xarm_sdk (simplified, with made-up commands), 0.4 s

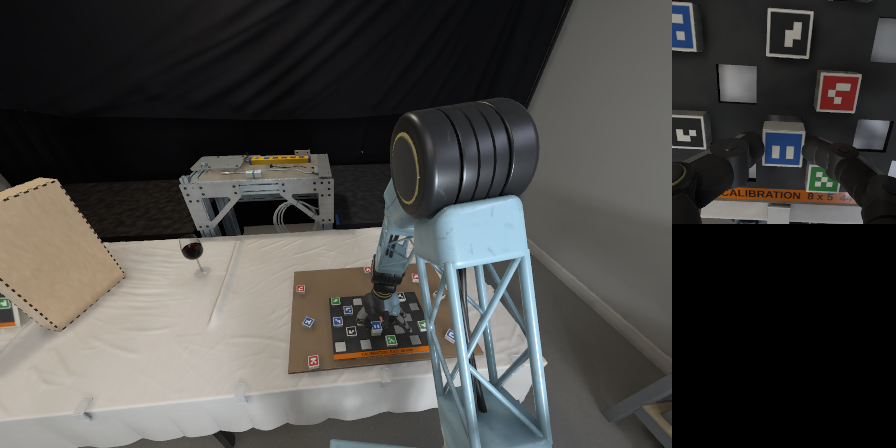R 525 105 805, 1 0 -100, 17 -98 0, 28, tips 0 -27 175, 30 106 172, 0 24 177, -30 108 171. Base. Head 5 35. Camera 28 210 1583, 81 6 -58, 8 -100 0
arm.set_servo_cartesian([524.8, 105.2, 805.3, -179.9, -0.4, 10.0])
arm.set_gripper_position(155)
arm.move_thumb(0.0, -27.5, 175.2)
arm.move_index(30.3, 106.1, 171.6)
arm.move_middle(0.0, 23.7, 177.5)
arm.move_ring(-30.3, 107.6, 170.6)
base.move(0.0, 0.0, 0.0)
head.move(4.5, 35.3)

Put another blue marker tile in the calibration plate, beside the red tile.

arm.set_servo_cartesian([524.9, 105.6, 788.5, -179.9, -0.5, 10.0])
arm.set_gripper_position(72)
arm.move_thumb(0.0, -11.5, 169.8)
arm.move_index(30.3, 107.9, 170.7)
arm.move_middle(0.0, -0.7, 167.3)
arm.move_ring(-30.3, 107.8, 170.6)
